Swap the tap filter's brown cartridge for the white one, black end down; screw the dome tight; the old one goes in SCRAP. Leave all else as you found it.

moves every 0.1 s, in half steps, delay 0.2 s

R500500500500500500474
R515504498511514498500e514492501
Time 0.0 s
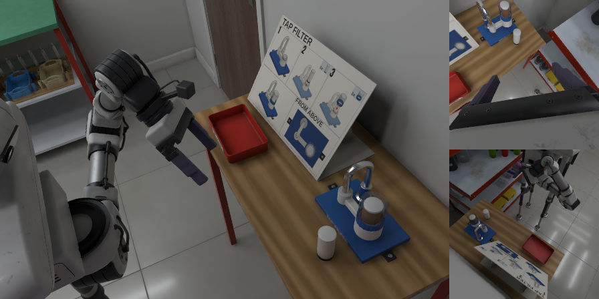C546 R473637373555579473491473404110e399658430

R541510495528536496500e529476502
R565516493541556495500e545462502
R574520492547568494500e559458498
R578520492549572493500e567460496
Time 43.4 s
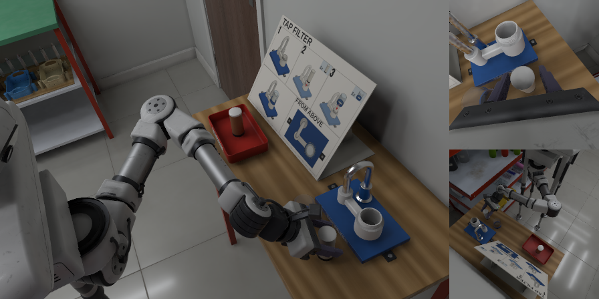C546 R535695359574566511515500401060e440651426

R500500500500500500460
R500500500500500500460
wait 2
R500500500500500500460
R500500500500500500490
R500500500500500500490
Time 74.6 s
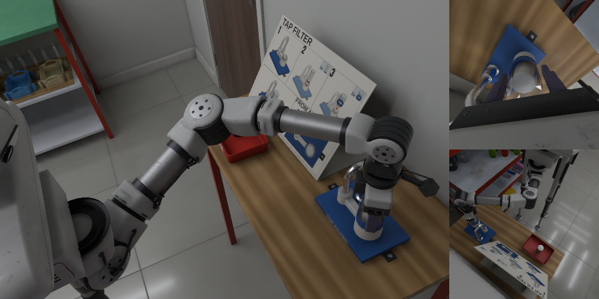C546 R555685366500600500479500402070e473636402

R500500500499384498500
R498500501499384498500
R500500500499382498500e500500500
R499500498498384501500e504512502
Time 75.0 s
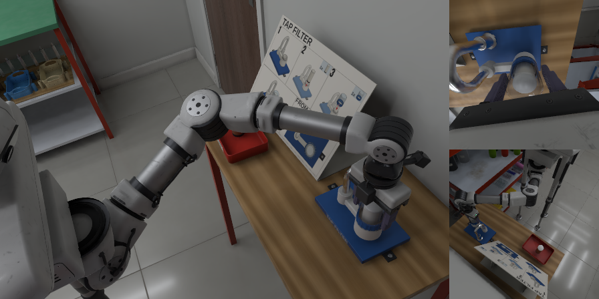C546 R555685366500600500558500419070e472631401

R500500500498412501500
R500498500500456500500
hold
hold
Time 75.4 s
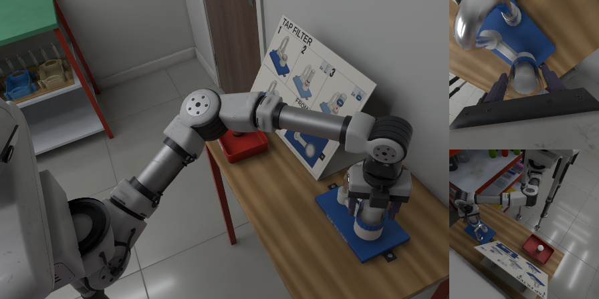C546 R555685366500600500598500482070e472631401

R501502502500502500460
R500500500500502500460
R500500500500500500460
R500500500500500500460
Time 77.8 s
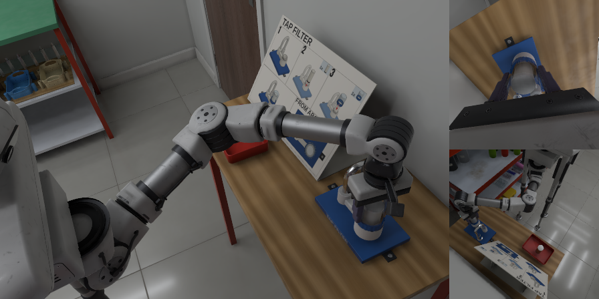C546 R555685366499600499401499488057e475643403

R501500502502574496500
R501500502502552496500
R501500502501534497500
R501500502501524497500
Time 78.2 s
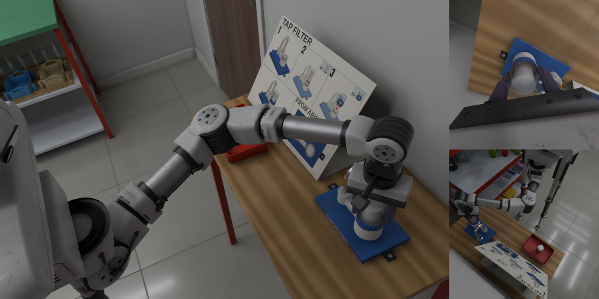C546 R555685366499600499414499552057e475645403

R501500502501520497500
R503500501501518497500
R503500501501512497500
R503500501501508497500
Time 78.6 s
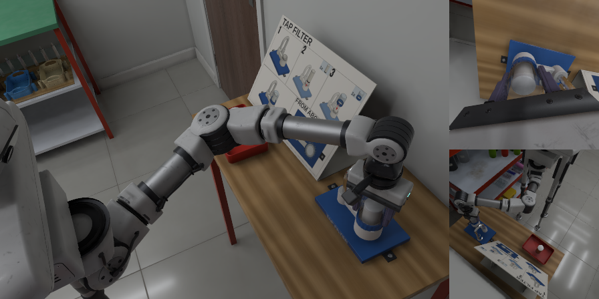C546 R554685366499600499426500567057e475645403

R501500502501508497500
R501500502501508497500
R501500502501508497500
R503500501501508497500
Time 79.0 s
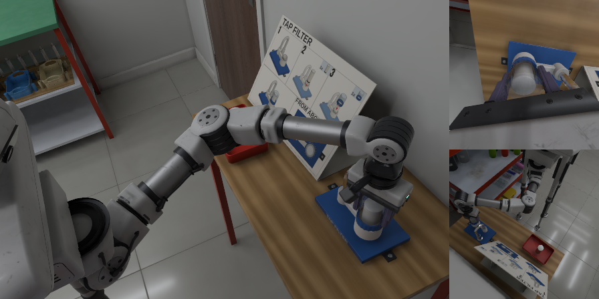C546 R554685366499600499431500572057e475645403

R500500500500500500500
hold
hold
hold
hold
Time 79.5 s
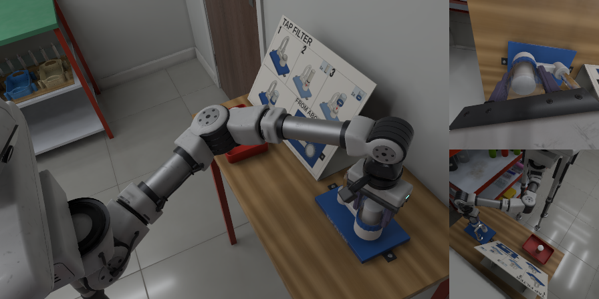C546 R555685366499600500432500573057e475645403

R500500500500500500523
hold
hold
hold
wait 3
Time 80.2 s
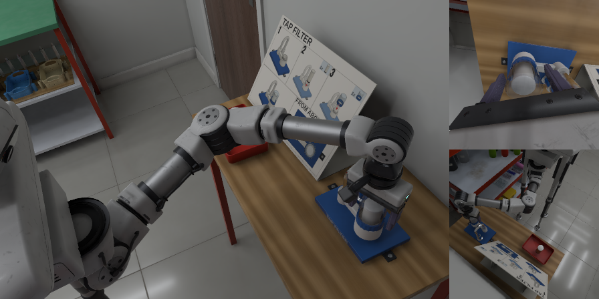C546 R554685366499600500432500573080e475645403

R500484500e498484497
R500464500e495460491
R499440498e496450486
R499426498e497454483
R500428500503500485500
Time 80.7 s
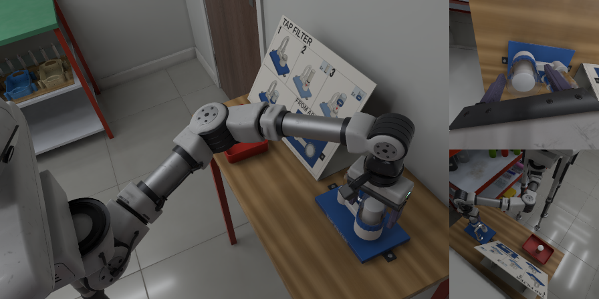C546 R555682366499600500432500573080e475642403

R497440499506500462500e454478536
R488446500508500447500e432488558
R480448498508500442500e422492561
R476450495508500442500
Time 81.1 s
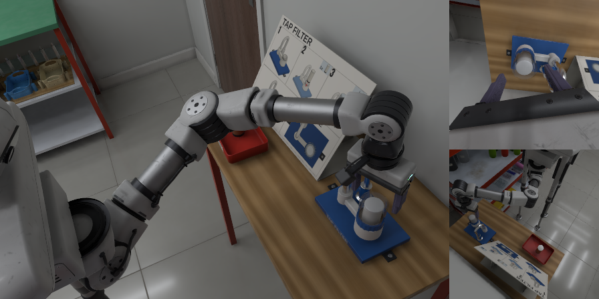C546 R555668366511599502433506574080e470634404

R474452494508500442500
R472458495508502447500
R472466495507502452500
R481480495504502470500
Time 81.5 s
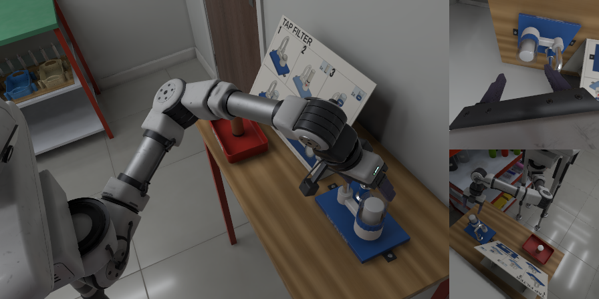C546 R550657365551586509439528574080e454632415

R492492498500500488500
hold
R501502502500500500500
R500500500
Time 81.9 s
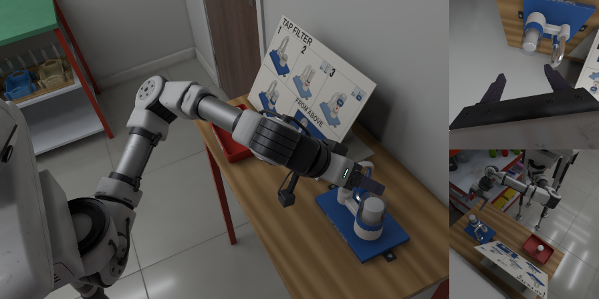C546 R546652364569571512448539576080e445633420

R500500500
hold
hold
hold
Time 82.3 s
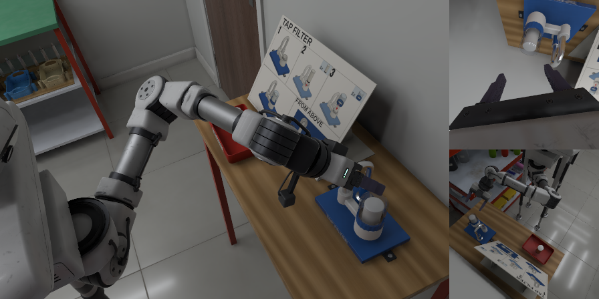C546 R546652364570571512448539576080e445633420

hold
hold
hold
hold
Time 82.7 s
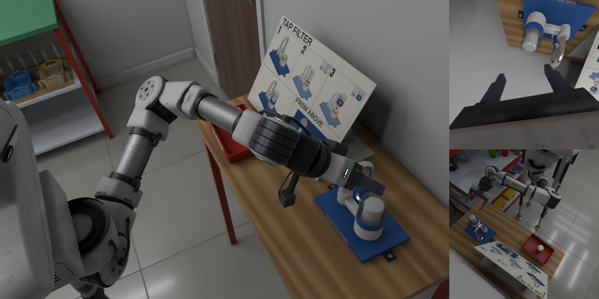C546 R546652364569571512448539576080e445633420

done
